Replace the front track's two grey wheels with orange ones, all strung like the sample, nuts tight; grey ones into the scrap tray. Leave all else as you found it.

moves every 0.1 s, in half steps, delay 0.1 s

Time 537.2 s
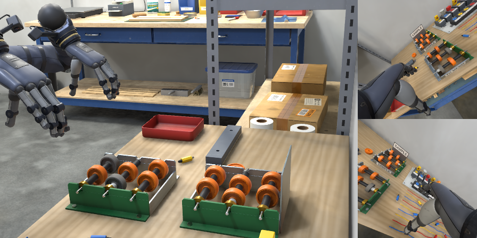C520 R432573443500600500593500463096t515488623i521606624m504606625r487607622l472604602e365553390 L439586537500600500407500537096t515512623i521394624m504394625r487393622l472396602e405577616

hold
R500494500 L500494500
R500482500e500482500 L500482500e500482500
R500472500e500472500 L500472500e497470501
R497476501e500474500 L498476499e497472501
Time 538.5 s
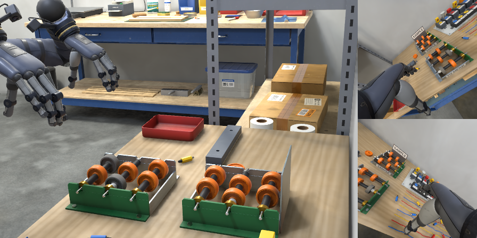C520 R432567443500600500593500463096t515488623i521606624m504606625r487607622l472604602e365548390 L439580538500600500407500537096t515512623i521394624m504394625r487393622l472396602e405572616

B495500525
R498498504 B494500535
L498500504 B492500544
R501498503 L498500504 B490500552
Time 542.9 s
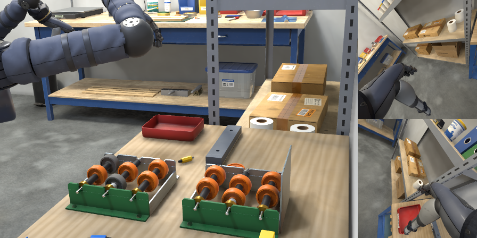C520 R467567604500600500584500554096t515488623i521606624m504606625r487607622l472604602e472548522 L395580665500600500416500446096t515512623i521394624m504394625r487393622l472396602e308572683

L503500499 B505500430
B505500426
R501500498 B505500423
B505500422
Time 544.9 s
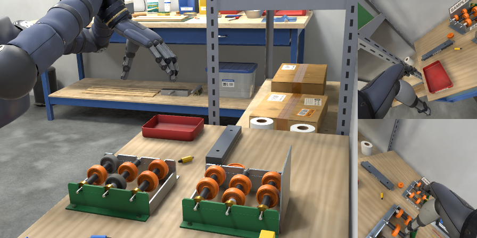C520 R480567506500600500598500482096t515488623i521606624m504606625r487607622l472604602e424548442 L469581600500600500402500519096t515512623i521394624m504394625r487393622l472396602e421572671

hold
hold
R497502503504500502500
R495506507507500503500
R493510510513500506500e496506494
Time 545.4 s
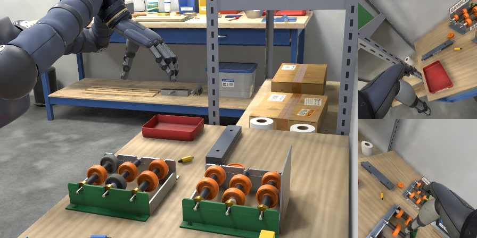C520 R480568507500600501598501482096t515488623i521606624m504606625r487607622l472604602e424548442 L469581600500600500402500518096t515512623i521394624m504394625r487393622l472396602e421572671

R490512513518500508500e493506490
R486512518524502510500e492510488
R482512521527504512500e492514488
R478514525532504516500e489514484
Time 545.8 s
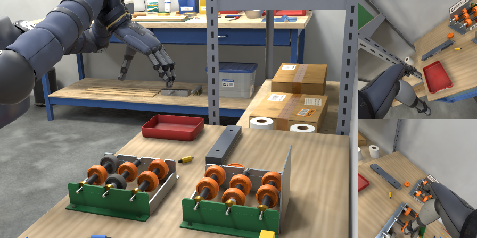C520 R477570510494599514598509482096t515488623i521606624m504606625r487607622l472604602e423550440 L469580600500600500402500518096t515512623i521394624m504394625r487393622l472396602e421572671

R475512528538504519500e488516484
R471506531542506523500e488522484
R468502534547510527500e485526480
R465494535550512531500e480522476
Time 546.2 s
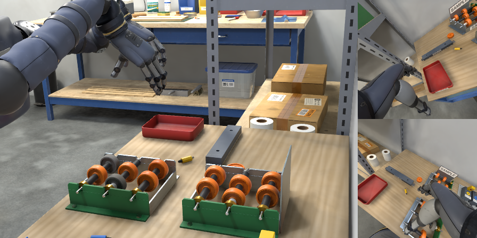C520 R471572518481589541594528483096t515488623i521606624m504606625r487607622l472604602e421554436 L469581600500600500402500518096t515512623i521394624m504394625r487393622l472396602e421572671

R463486534553514534500e479524478
R464476532557518538500e477526477
R466464529560520544500e473526473
R469452521562520549500e472528475
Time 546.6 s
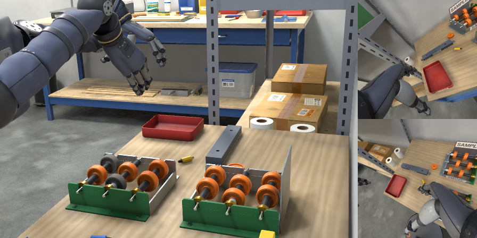C520 R463568527468558575581557491096t515488623i521606624m504606625r487607622l472604602e416559431 L469581600500600500402500518096t515512623i521394624m504394625r487393622l472396602e421572671

R474442515564522554500e471530476
R481434505566524559500e466526474
R489428491565526566500e460528472
R499424478567526571500e459526473
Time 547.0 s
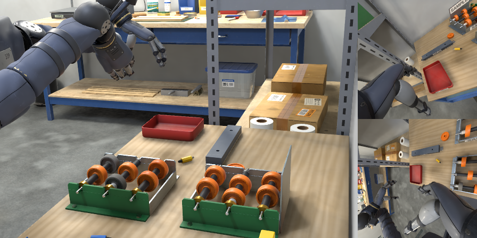C520 R457553531471501596551585514096t515488623i521606624m504606625r487607622l472604602e409565426 L469580600500600500402500518096t515512623i521394624m504394625r487393622l472396602e421572671

R511424465567524575500e460522476
R524428449568524580500e458524477
R534434436570522585500e457524479
R541446422571520588500e454522480
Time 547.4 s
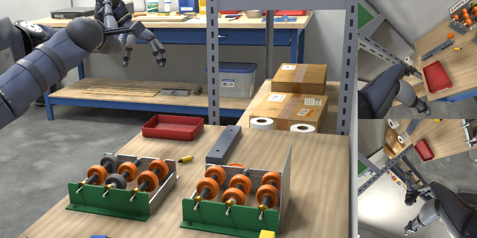C520 R461534523507446584506584553096t515488623i521606624m504606625r487607622l472604602e400570420 L469581600500600500402500518096t515512623i521394624m504394625r487393622l472396602e421572671

R547460412570518590500e451518478
R553478403572518590500e450514480
R556496398574516591500e449512482
R555514393575516592500
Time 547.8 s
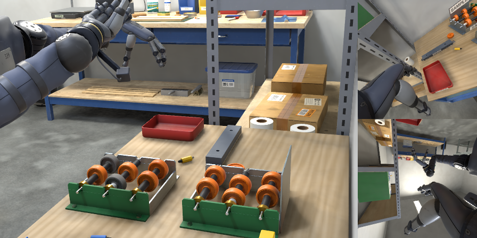C520 R473525502562435544472535590096t515488623i521606624m504606625r487607622l472604602e390573415 L469581600500600500402500518096t515512623i521394624m504394625r487393622l472396602e421572671

R554534392576516595500
R548552395580518596500
R540566399578524591500
R526572411571526583500
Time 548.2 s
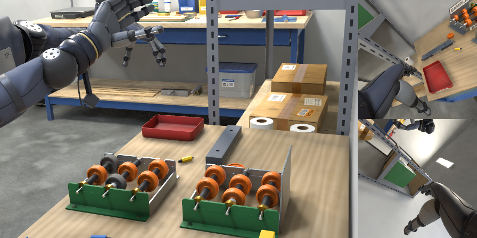C520 R487533477598483507486461591096t515488623i521606624m504606625r487607622l472604602e379574412 L469581600500600500402500518096t515512623i521394624m504394625r487393622l472396602e421572671

R513572425561528575500
R504568436552530566500
R495564446546530559500
R486560452538532552500e492500499
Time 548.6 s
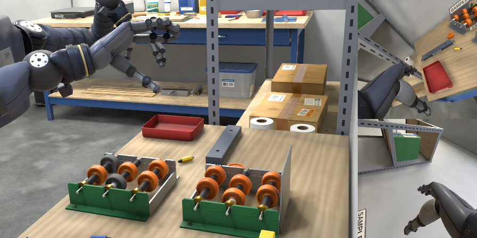C520 R491552459591541492537429560096t515488623i521606624m504606625r487607622l472604602e372573410 L469581600500600500402500518096t515512623i521394624m504394625r487393622l472396602e421572671

R479554458533532549500e496502498
R474550460530532546500e498500499
R468546464525532542500e497500501
R463544469523530538500e497502501
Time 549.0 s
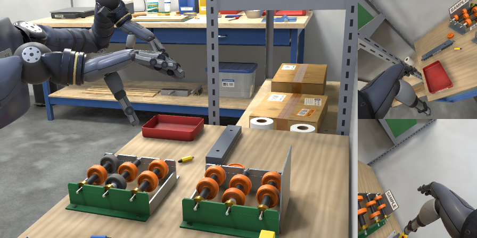C520 R486566449566575490574439527096t515488623i521606624m504606625r487607622l472604602e371573410 L469581600500600500402500519096t515512623i521394624m504394625r487393622l472396602e421572671

R459540473522530536500
R458536475518530534500
R458530477516528533500e503498499
R456528481515526531500e502504501
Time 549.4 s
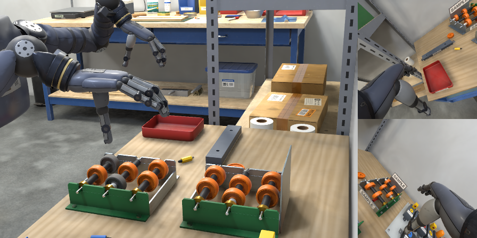C520 R476575443540591491592460499096t515488623i521606624m504606625r487607622l472604602e370572410 L469581600500600500402500518096t515512623i521394624m504394625r487393622l472396602e421572671

R457522483512524527500e502502501
R460520487511522525500e500498500
R461516489508522521500
R465514491507520518500
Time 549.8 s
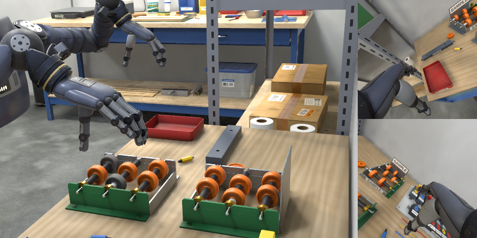C520 R466581439518598496596481478096t515488623i521606624m504606625r487607622l472604602e370572410 L469580600500600500402500518096t515512623i521394624m504394625r487393622l472396602e421572671

R469512491505516518500e502502501
R473508492504512515500e504504502
R478506495503510512500e504502500
R482504496502508510500e503500499
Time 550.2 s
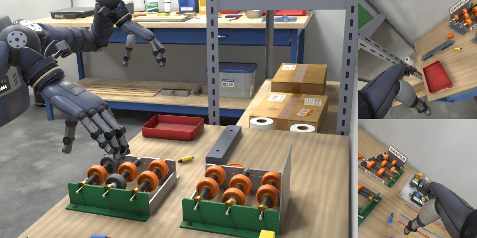C520 R458584437505600499594495465096t515488623i521606624m504606625r487607622l472604602e369572409 L469580600500600500402500518096t515512623i521394624m504394625r487393622l472396602e420571671

R488502497501506507500
R492502499501504503500
hold
hold
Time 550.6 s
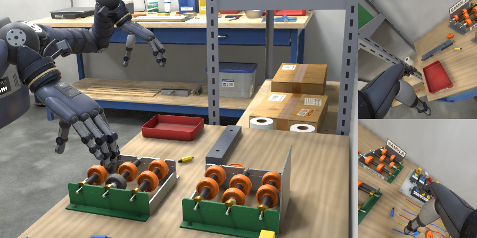C520 R455585437500600500592500460096t515488623i521606624m504606625r487607622l472604602e369572409 L469581600500600500402500519096t515512623i521394624m504394625r487393622l472396602e421572671

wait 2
Lr500501500
Li501500500m501500500r500518501l500505503
Li502500500r500547490l503533506
Li502500500m502500500r502561461l507560489
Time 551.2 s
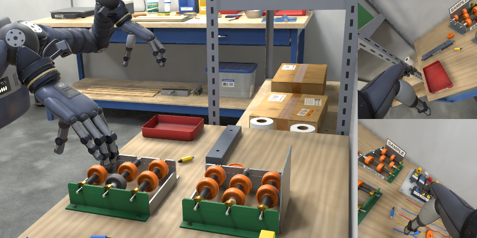C520 R455585437500600500592500460096t515488623i521606624m504606625r487607622l472604602e369572409 L469581600500600500402500518096t515512623i521394624m504394625r488399622l472397603e421572671

Lr503542450l507555459
Lr502516460l502526455
Lr501502482
Ll501500493
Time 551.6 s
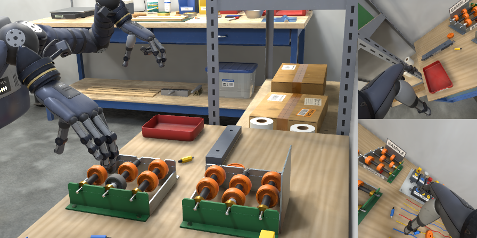C520 R455585437500600500592500460096t515488623i521606624m504606625r487607622l472604602e369572409 L469581600500600500402500518096t515512623i523394624m506394625r490460573l479462570e421572671

Lr500500498l501500496
Rr500499500 Ll501500498
Ri501500500m501500500r500482501l500495503 Ll500500498
Ri502500500r501452490l503467506 Ll500500499
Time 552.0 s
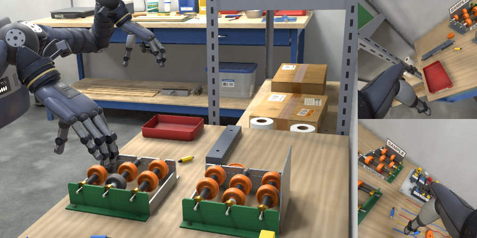C520 R455585437500600500592500460096t515488623i521606624m504606625r487606622l472604602e369572409 L469581600500600500402500518096t515512623i523394624m506394625r490460567l479461560e421572671

Ri502500500m502500500r502439461l507440489
Rr502459450l507445459
Rr501485464l502474455
Rr501498482l501496472
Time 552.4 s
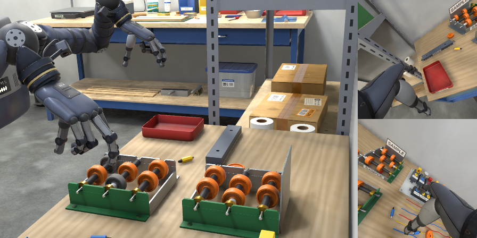C520 R455585437500600500592500460096t515488623i523606624m506606625r489542585l478542589e369572409 L469581600500600500402500518096t515512623i523394624m506394625r490460567l479461560e421572671

Rl500501491
R504500502t500503501i500494501m500497500r500500495l501500496
R522510520t500511501i500486501m500488500
R544522543497498501500t500512501m500488500
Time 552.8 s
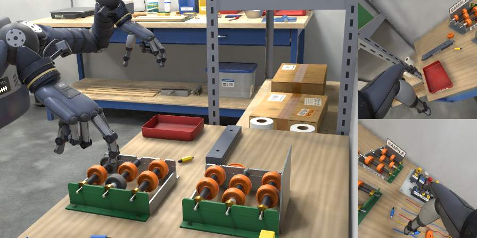C520 R455585437500600500592500460096t515488623i523603625m506606625r490540567l479539560e370572409 L469580600500600500402500518096t515512623i523394624m506394625r490460567l479461560e421572671

R568530565497496501500t500505500i501496500m500490500
R583532580497496501500t500504500i501499500
R589530587497496501500t500508501i500495500m500497500
R589526587497496501500t500502500i500499500m500499500
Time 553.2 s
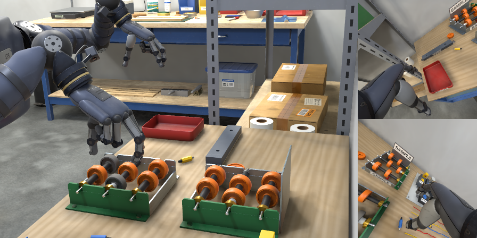C520 R468591450499600499593500462078t515499624i524593625m506592625r490540566l479539559e389580416 L469581600500600500402500518096t515512623i523394624m506394625r490460567l479461560e421572671

R589520587498496499500t500508500i500497500m500495499
R588516589498494499500t500499500i500502500m501500500
R588514589498494499500t500498500m500502500
R590514588498496499500
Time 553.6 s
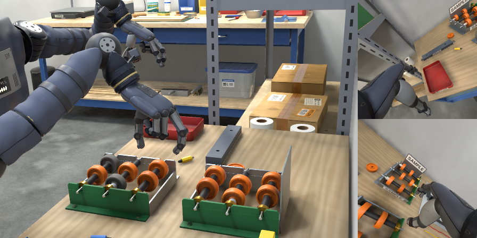C520 R488596470498600497594501466068t515506625i524590626m506589625r490540566l479539559e411584432 L469580600500600500402500518096t515512623i523394624m506394625r490460567l479461560e421572671

R589522585498496499500m500501500
R588532584498496499500e558490582
R585544581498496499500
R580554577498496499500
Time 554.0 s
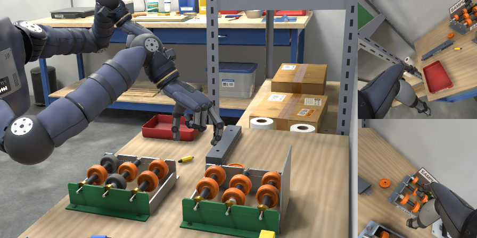C520 R508601489498600495595501469074t515503625i524591626m506592625r490540566l479539559e427582451 L469581600500600500402500518096t515512623i523394624m506394625r490460567l479461560e421572671

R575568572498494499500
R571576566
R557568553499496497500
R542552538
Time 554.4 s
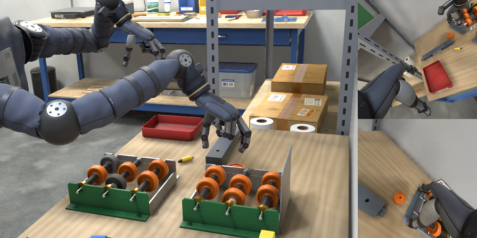C520 R525614506497600493596501472074t515503625i524591625m506592625r490540566l479539559e436582472 L469581600500600500402500518096t515512623i523394624m506394625r490460567l479461560e421572671

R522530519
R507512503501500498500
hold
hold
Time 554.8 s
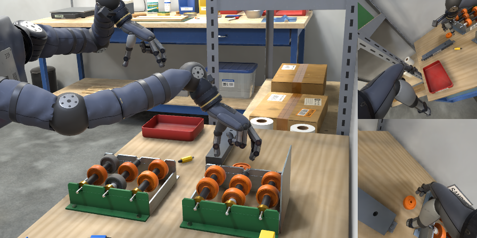C520 R530622512498600493596500474074t515503625i524591625m506592625r490540566l479539559e437581482 L469581600500600500402500518096t515512623i523394624m506394625r490460567l479461560e421572671

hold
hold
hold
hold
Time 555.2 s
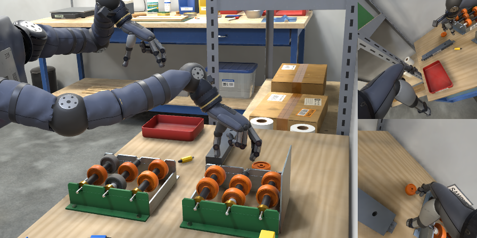C520 R530622511498600493596500474074t515503625i524591625m506592625r490540566l479539559e437582481 L469581600500600500402500518096t515512623i523394624m506394625r490460567l479461560e421572671

R480476480t500506500i500493500m500492500 L522512475496498500500t500493501i500511501m500508500
R460452461502502501500t500502500i500498500m500498500 L549526447493496501500t500488501i500514501m500512500
R446436444503504499500t501518499i499491500m500491499r500501498l500500499e481498413 L568536425491496500500i501506500m500512500
R434428432503504499500t500503500i500496500m500495500r500501500l500500501 L579542414488496501500t500495500i501504500m500505500
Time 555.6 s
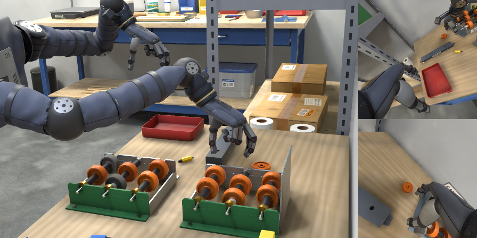C520 R526616508498600493596500473066t515506625i524587626m506587625r490540566l479539559e436582474 L474583595499600497401500517087t515505624i523405626m506401625r490460567l479461560e427576666

R424428425502504501500t499502500i500496500r500500501l500500501 L581546411487494501500t500495501i500503500m500502500
R416438422504506502500t500509499i500495500m500495500r500500501l501500500 L581546411487494499500t500484501i499510501m500506500r500499498l500500498
R413452418t501526495i499488499m500488498r500500497l501500497 L582546412487494499500t500495500i500501500m500502500r500499499l501500500
R411464413502504501500t500504500i500497500m500497500r500500499l500500499 L585544411485494500500t500489499i500504500m500506499r500499498l500500499
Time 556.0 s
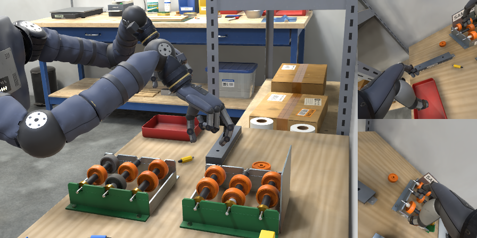C520 R510602492499600495595499470052t515514625i523581626m506581625r490540566l479539560e428582453 L492593575498599488401500513070t515495625i523411626m506408625r490460566l479461559e441586649

R410476411502506501500t499488501i501504500m500505501r500500501l500500501e433502414 L583546410485494500500t500507499i500496499m500498500r500500501l500500501
R409482410501506503500e424498414 L583546410487492499500
R406484411503504503500 L584546412487492499500i500496500
R406484411504504502500i500501500 L584546412486494498500
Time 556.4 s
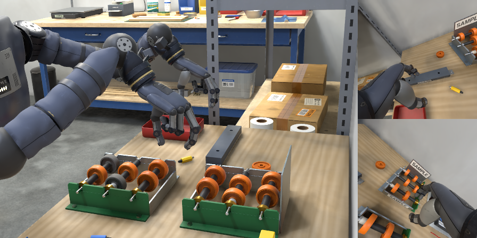C520 R491596472500600496594499466050t515515625i524580625m506580625r490540566l479539559e414583434 L511603555498597478400500509070t515494624i523410625m506409625r490460566l479461559e449591630

R408478412502504501500 L582544412486494498500
R410474412502504501500 L582544412485494500500e519494406
R414470417502504501500 L581544415485494500500e516484404
R419468421502504501500 L578542421487492499500
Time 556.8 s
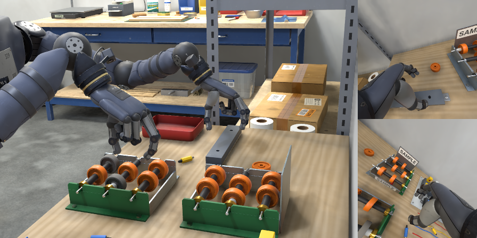C520 R471592453500600498593500463054t515512624i524581625m506581625r490540566l479539560e392582418 L529614535498595468400499505074t515497624i523408626m506408625r490460566l479461559e454592610

R430470435502504501500 L567536431490494498500
R445476450502504501500 L553528444490494498500
R469484471 L533516471
L514506493
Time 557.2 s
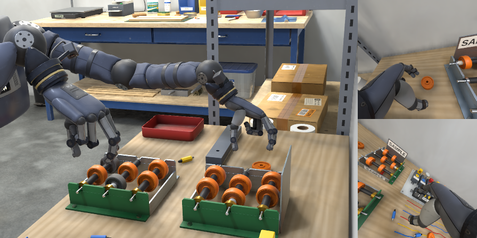C520 R456585438500600500592500460054t515512624i524581625m506581625r490540566l479539560e372574410 L544621519499592461400499501074t515497624i523408626m506408625r490460566l479461559e456586588

L505500502
hold
hold
hold
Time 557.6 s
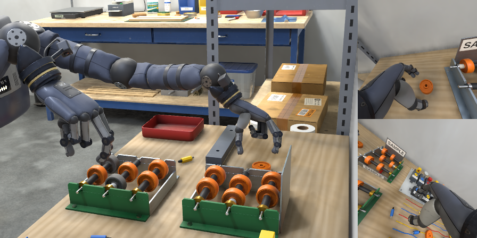C520 R455585437500600500592500460054t515512624i524581625m506581625r490540566l479539560e370573410 L546622518500592460400500500074t515497624i523408626m506408625r490460566l479461559e456585585

L506520485t500496500i500502500m500502500
L513540471t500493500i500504500m500505500
L508542473i500504500e496476450
R499500497 L505534485t500494500i500504500m500505500e493478466
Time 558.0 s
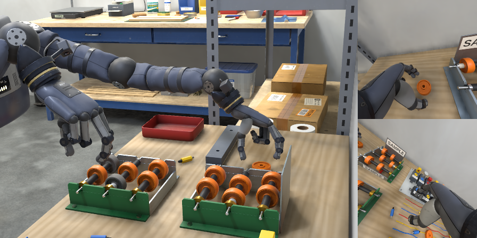C520 R455584437500600500592500460054t515512624i524581625m506581625r490540566l479539560e370573410 L547626515500591459400500500068t515494624i523410625m506411625r490460566l479461559e455582579

L503518497t500495500i500504500m500505500
Lt500496500i500505500m500505500
Lt500496500i500505500m500505500
Lt500496500i500505500m500505500
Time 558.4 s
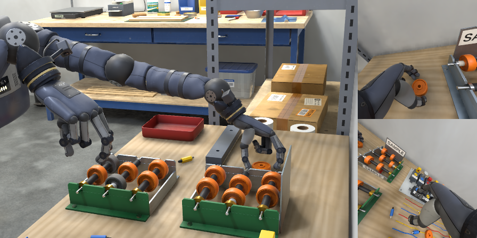C520 R454584436500600500592500460054t515512624i524581625m506581625r490540566l479539560e370573410 L548631513500591460400500500056t515487624i523416625m506416625r490460566l479461560e455579574

Lt500496500i500505500m500505500
Lt500497500i500505500m500505500
Lt500497500i500505500m500505500
Lt500497500i500505500m500505500
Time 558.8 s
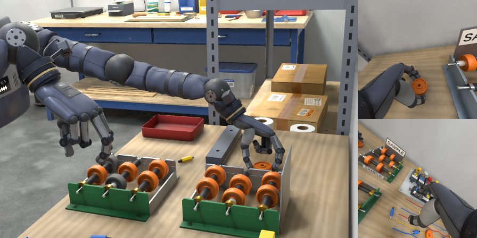C520 R455585436500600500592500460054t515512624i524581625m506581625r490540566l479539560e370573410 L548631513500592460400500500046t515483624i523422626m507421625r490460566l479461559e455580574

Lt500501500i501500500m500505500
L500498500i500499500m500505500
L500480500t500496500i500503500m499501500
L497458501t500490499i499506499m499502499r500500498l500500498
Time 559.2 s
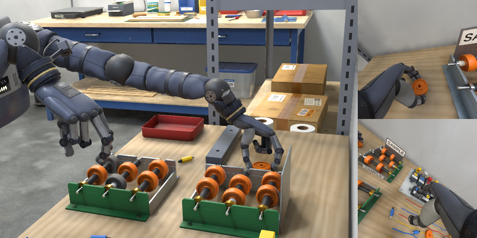C520 R455585436500600500592500460054t515512624i524581625m506581625r490540566l479539560e370573410 L548631513500592460400500500045t515485624i524424626m507426626r490460566l479461560e455579574

L483454508t501486498i499507499m500503499r500500497l501500497e516508559
L465464515500502500500m500504499r500500497e517518582
L455472518i500507499m500506499r500500497l501499497
L441478525r500500497
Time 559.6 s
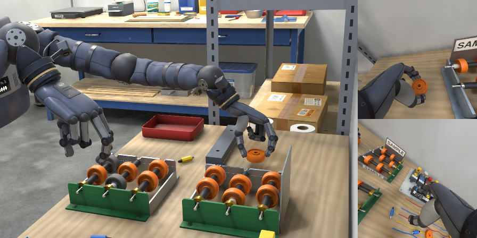C520 R455585436500600500592500460054t515512624i524581625m506581625r490540566l479539560e370573410 L543622515500592460400500500042t515482624i524425626m506425625r490460563l479461557e457581586

L420490533499502502500t501488498r500500497l500500498
L404498539499504502500i499507499r500500497l500500498
L396498542
L391498544499504502500r500499497l500499498e475528592
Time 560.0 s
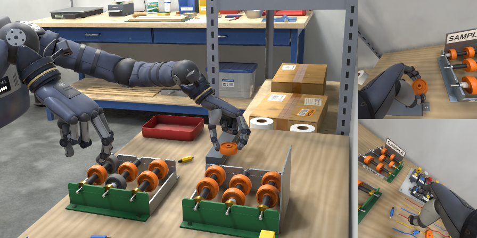C520 R455585436500600500592500460054t515512624i524581625m506581625r490540566l479539560e370573410 L525620522500591460400500502042t515482624i524425626m506425626r490460559l479460554e456589606

L389498545499506502500e473520586
L389498545e470518579
L389498545500504500500m500505498r499499499l500499499e469516571
L391502544502504501500e467514566
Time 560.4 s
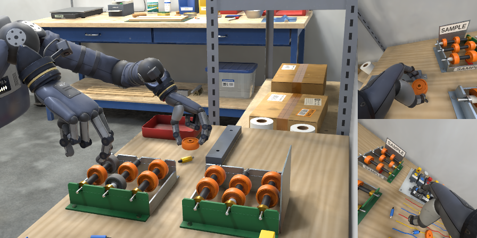C520 R455585436500600500592500460054t515512624i524581625m506581625r490540566l479539560e370573410 L500619532499591459400501504042t515482624i524425626m506425626r490459557l479459552e449595625

L399514541501504503500e466512557
L421528531499504502500r500499499
L458546516
L489550504
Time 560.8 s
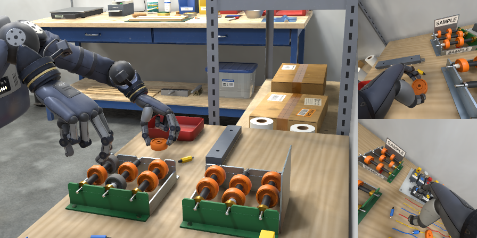C520 R454584436500600500592500460054t515512624i524581625m506581625r490540566l479539560e370573410 L480623539498591459400501506042t515482624i524425626m506425625r490458556l478458551e442598638

L500538500
L500522500
hold
L500502500
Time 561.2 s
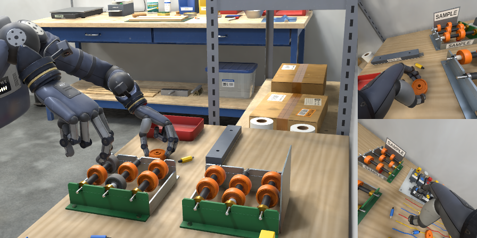C520 R455585436500600500592500460054t515512624i524581625m506581625r490540566l479539560e370573410 L480631540497591459400500507042t515482624i524425626m506425625r490458556l478458551e438602639

hold
hold
Lt501490499i499506499m500504499
L500502500t500496500i500502500m500502500
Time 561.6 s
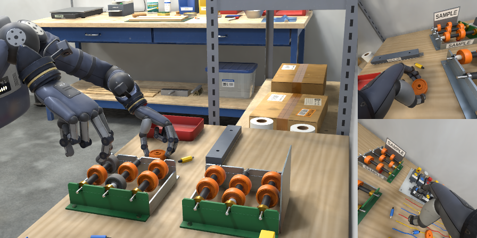C520 R455585436500600500592500460054t515512624i524581625m506581625r490540566l479539560e370573410 L480631539497591459400500507042t515482624i524425626m506425625r490458556l478458551e438602639

Lt500501500i500499500m500499500
L500498500t500501500i500498500m500498500
L500476500t500503500i500497500m500497500
L497452497502500501500t500504500i500496500m500496500
